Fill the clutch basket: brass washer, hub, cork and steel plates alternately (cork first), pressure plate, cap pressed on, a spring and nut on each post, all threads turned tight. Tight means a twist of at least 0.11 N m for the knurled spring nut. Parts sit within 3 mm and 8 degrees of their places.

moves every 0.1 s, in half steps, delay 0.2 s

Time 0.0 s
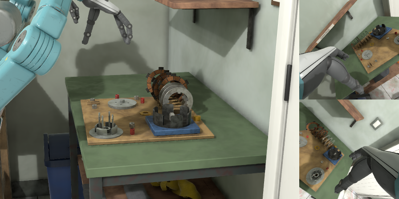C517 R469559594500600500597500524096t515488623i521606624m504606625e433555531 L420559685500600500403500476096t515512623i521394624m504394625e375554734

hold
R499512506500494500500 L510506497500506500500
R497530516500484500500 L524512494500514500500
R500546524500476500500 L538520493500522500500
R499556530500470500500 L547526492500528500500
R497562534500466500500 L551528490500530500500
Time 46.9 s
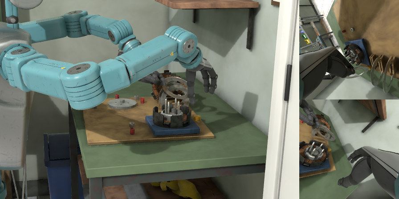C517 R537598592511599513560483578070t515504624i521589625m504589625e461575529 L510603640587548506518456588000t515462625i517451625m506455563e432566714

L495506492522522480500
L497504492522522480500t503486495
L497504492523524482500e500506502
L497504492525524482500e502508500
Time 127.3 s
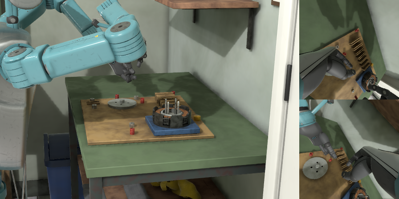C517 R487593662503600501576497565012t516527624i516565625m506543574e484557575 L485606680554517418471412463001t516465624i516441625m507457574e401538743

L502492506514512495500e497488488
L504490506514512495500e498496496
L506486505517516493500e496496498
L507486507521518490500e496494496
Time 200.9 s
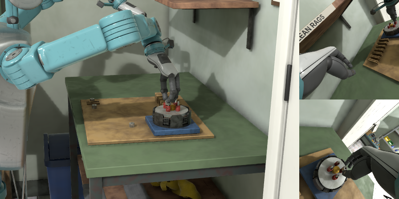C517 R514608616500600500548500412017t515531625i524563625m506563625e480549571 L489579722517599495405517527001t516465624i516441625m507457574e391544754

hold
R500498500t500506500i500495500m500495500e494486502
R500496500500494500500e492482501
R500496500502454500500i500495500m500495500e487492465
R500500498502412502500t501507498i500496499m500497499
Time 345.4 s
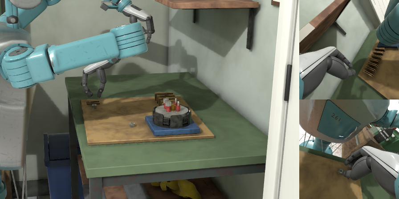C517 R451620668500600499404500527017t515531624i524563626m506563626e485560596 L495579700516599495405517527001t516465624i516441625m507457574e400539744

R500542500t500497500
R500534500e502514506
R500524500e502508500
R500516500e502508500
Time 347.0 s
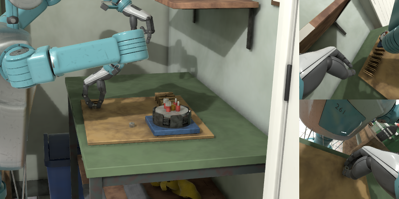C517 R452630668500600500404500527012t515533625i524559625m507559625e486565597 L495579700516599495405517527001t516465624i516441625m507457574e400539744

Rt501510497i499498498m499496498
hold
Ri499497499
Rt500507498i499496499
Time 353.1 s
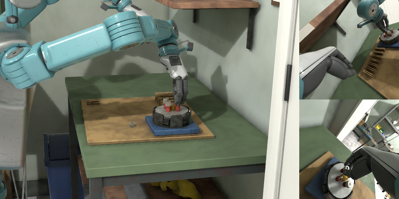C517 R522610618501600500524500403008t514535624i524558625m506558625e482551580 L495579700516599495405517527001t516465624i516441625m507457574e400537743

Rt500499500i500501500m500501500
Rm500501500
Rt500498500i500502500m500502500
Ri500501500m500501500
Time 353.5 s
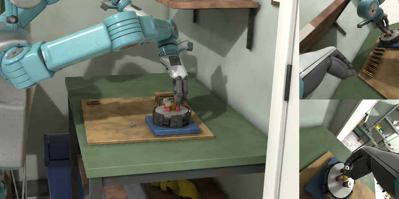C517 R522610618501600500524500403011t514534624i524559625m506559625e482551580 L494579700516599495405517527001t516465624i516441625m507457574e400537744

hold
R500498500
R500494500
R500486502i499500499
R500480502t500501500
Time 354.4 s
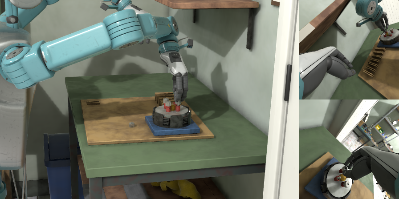C517 R522607618500600500524500403013t514533624i523561624m506560625e482550580 L494579700516599495405517527001t516465624i516441625m507457574e400537744

Rt501499501i500502501m501499500
R500498500t501503501i500496501m501496501
R500496500500498500500t501504500i500496500m500496500
R500496500500464500500t500503500i500497500m500499500
R500498500500420500500t501506499i499497499m500497499e485484445
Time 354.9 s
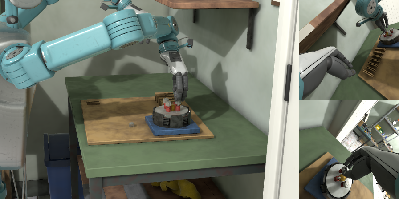C517 R522607618500600500524500403015t515532624i524562625m506561625e482550580 L495579700516599495405517527001t516465624i516441625m507457574e400537744

R500500498500394500500t500501500i500499500m500499500
R498500498500388500500t500503499i500498499m500498499
R498500498500388500500t501508497i499495498m499496498e474520400
R500500498500390500500t499500500i500499500m500500501 L500500500
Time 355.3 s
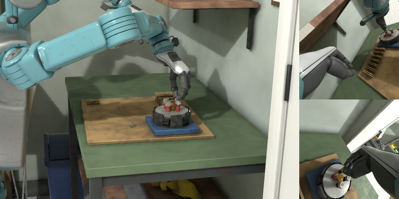C517 R522606618500600500567500426005t516537624i523557625m507557625e479548569 L494579700516599495405517527001t516465624i516441625m507457574e400538744

R500500498500390502500t500503499i500499500m500499500
R500500498500388502500t500506498i500498499m500497499e465544417
R500502498502392500500t500497502i500501501m500501501
R502500498502400500500m500502501
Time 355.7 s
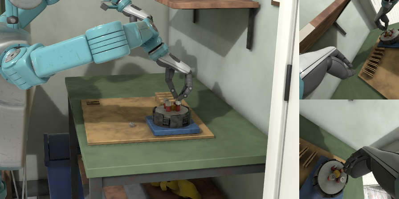C517 R522606618500600500600500500000t515540623i523555625m506556625e473555548 L494579700516599495405517527001t516465624i516441625m507457574e400538744

R504500498500404502500
R504500500500406500500
R502500500502406500500t500499500
R502500498500400500500e529526530 Le500500500
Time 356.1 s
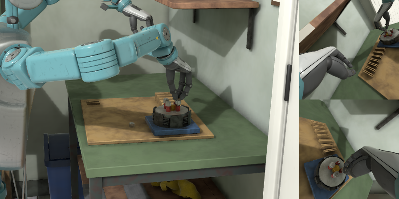C517 R522606617500600500572500569004t515538625i523556626m506556625e468562538 L494579700516599495405517527001t516465624i516441625m507457574e400538744

R502502500500394500500
R502504500500390500500
R502500502500388500500
R500498502500388500500e549498606
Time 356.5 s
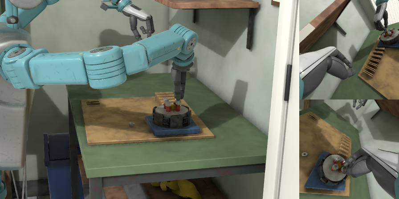C517 R522606617499600500507500600005t515537625i523556626m506556625e474567544 L494579700516599495405517527001t516465624i516441625m507457574e400538744

R500500502500392500500
R500500502500418500500e526490594
R500500502498446498500
R500498498498458498500
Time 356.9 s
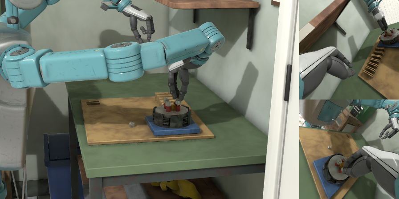C517 R523606617499600501432499573005t515537625i523556626m506556625e484568565 L495579700516599495405517527001t516465624i516441625m507457574e400538744

R500500498498460498500
R500502502498462500500e502482550
R500504500498468500500e498470544
R500510500500482498500
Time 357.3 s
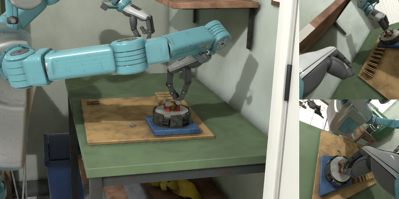C517 R523606618500600501410499544005t515537625i523556626m506556625e486567577 L494579700516599495405517527001t516465624i516441625m507457574e400538744

R502518500500508498500
R502514498500554500500
R502510498498594500500
R500508496500612500500e469492370
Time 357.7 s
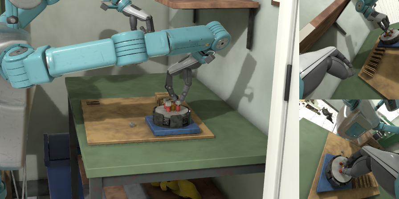C517 R523608618500600500406500533005t515536625i523556626m506557625e486563581 L494579700516599495405517527001t516465624i516441625m507457574e400538744

R500508498500614500500t501501499i501500499e455492373
R498508498500614502500t501502499e450496386
R498508498502612502500i500501500e446496404
R498506498502606500500t502502500e447494420
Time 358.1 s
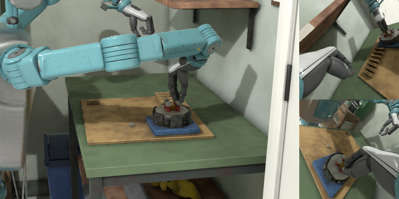C517 R523608617501600499453501588006t514536625i524556625m506557625e480562557 L494579700516599495405517527001t516465624i516441625m507457574e400538744

R498506500502598500500
R498508500502592500500t502505498i499498499m500496498
R498508500502586500500t501506498i499497499e482502477
R498508500502586500500e495514488
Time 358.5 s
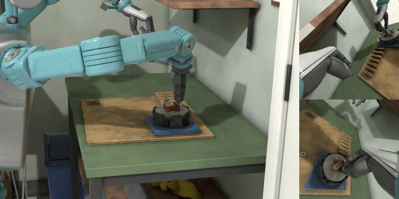C517 R522608617500600499529501596007t514536624i524557625m506558626e470560541 L494579700516599495405517527001t516465624i516441625m507457574e400538744

R498508500502590502500e506518499
R498506500500594500500e520512518
R498508502500600500500
R500508502500608500500
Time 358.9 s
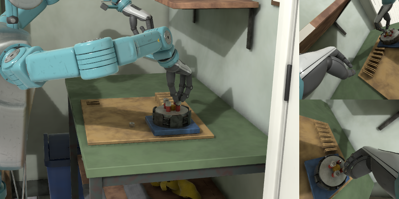C517 R522608617500600500575500566005t514537624i524557625m506558625e468561539 L494579700516599495405517527001t516465624i516441625m507457574e400538744

R500506502500612500500e539464581
R500506502500614500500
R500506502500614500500e531462602
R500506502500614498500
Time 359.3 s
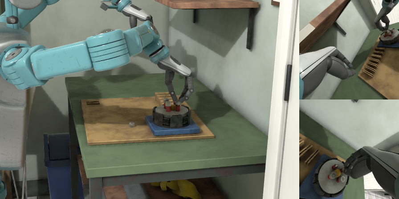C517 R522608618500600500599500486005t514537624i524557625m506558625e475557551 L494579700516599495405517527001t516465624i516441625m507457574e400538744

R500506502498614498500e520484601
R500508502498612500500e514490597
R500506502500580500500e507496566
R500506502500536498500
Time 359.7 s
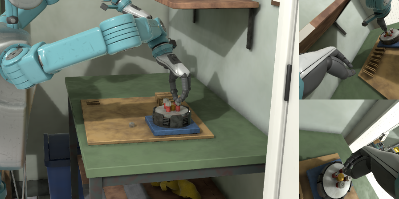C517 R522608618500600500556500417005t514537624i523556625m506558625e481551572 L494579700516599495405517527001t516465624i516441625m507457574e400538744

hold
hold
R500498500
R500490500500492500500
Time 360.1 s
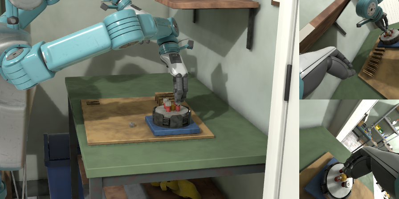C517 R522608618500600500523500403005t514538624i523556625m506558625e482550581 L494579700516599495405517527001t516465624i516441625m507457574e400538744

R500492500500454500500
R500496502502412500500t501504499m500497499e485486435
R498498500502392500500t501504499i500499500m500498500
R498500498500390500500t500495502i501502501m500503502
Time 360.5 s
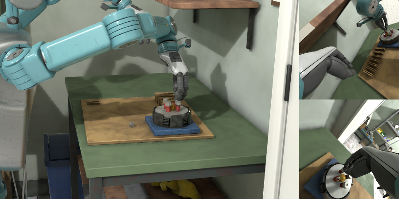C517 R522607618500600499537499407000t515541623i523555624m506555624e481549578 L495579700516599495405517527001t516465624i516441625m507457574e400538744

R500502498500390500500e473524398
R500500500500388502500t500494502
R498498498500388502500m500501500
R500500498502390500500e465546419
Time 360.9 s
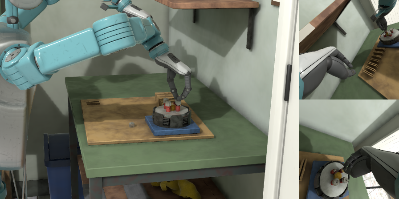C517 R522607618500600500589500454000t515541623i524556625m506555625e476551558 L494579700516599495405517527001t516465624i516441625m507457574e400538744

R502502498502418500500
R502500498502462500500
hold
hold
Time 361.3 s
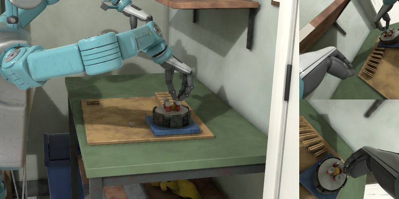C517 R522607618501600500593500537005t515537624i524556625m506557625e469559541 L495579700516599495405517527001t516465624i516441625m507457574e400538744

R500500500500500500500
R500500500500494500500
R500500498500462502500
R502500498500428502500
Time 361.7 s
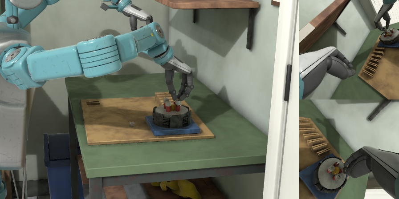C517 R522607618500600500591500541005t515537624i524556625m506557625e469560540 L494579700516599495405517527001t516465624i516441625m507457574e400538744

R504500498500410500500
R502500500500406498500
R502500500500404498500e522524520 Le500500500
R502500500500398500500
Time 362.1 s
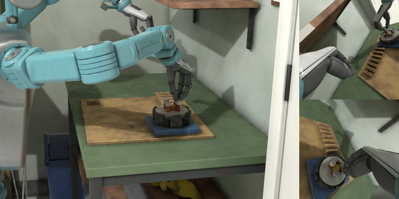C517 R522607617499600500565501576005t515537624i524556625m506557625e468563538 L494579700516599495405517527001t516465624i516441625m507457574e400538744

R500502500500394500500
R500500502500392500500
R500500502500392500500
R502500502500392500500
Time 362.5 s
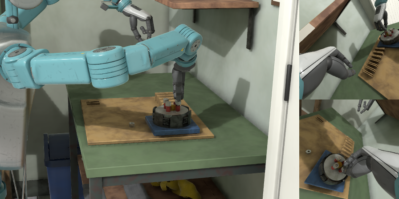C517 R522607617500600500506500600005t515537624i524557625m506557625e475567546 L494579700516599495405517527001t516465624i516441625m507457574e400538744

R500504502500412500500
R500514500500454500500e514498549
R500518498498508498500
R502512498496564498500
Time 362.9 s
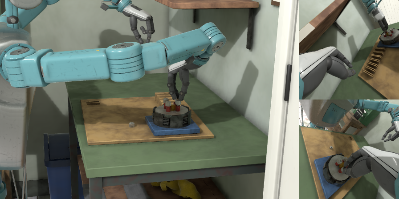C517 R522607618499600501429499571005t515537624i524557625m506557625e484569566 L495579700516599495405517527001t516465624i516441625m507457574e400538744

R502512496498600500500
R500512496500612500500e451500392
R498510498500612500500m500499500
R498508498500606500500
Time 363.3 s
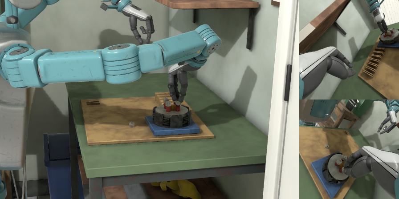C517 R523608617500600500458500591005t514537624i524557625m506558625e480569555 L494579700516599495405517527001t516465624i516441625m507457574e400538744

R498508498502600500500t502501500
R498508500502598500500t503501500i499500500m500498499
R498508500502596500500
R498508500500596500500t503502500i499499500m500497499e496484498
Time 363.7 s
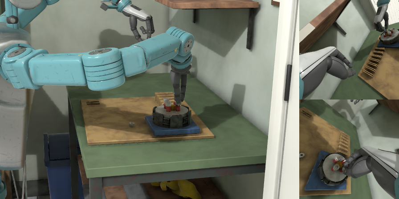C517 R522608617500600499533501594007t514536625i524557625m506558626e471568540 L494579700516599495405517527001t516465624i516441625m507457574e400538744

R498508500500598500500e505476516
R498508500502602500500t502503499e519472533
R498508502502608500500m500496499e531468556
R498508502500612500500i500498499e538464575
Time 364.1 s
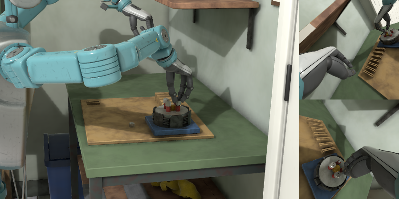C517 R522608617500600499587501550008t515535625i524558626m506558626e470564539 L494579700517599495405517527001t516465624i516441625m507457574e400537744

R498508502500612500500t501504499i500498499e540464593
R498508502500612500500e534464599
R500508502498614500500e528472600
R500508502498614500500i499498500e521474605
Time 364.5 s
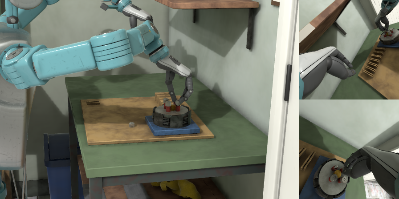C517 R522608618499600500596501472008t516535625i524557625m506558626e477557554 L494579700516599495405517527001t516465624i516441625m507457574e400538744

R500508502498612498500t501505499e512476601
R500506502498592498500i499497499m500496498e507486580
R500506500500548498500
Rt501505499
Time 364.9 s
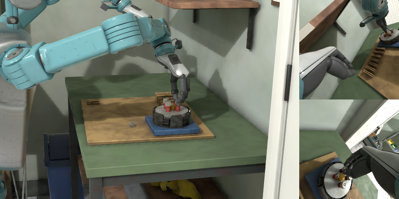C517 R522609618499600500544500410008t516535625i524558626m506558626e481551575 L494579700516599495405517527001t516465624i516441625m507457574e400538744

Rm500495498
R500506500500502500500t500506498
Rt500507498i499497499
hold
